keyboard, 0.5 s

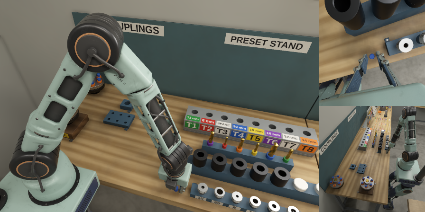R 58 771 425, 7 98 20, 94 0 -34, 32. Base. Camera 797, 0 66 75, 100 1 0

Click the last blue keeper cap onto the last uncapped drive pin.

> f1 x31
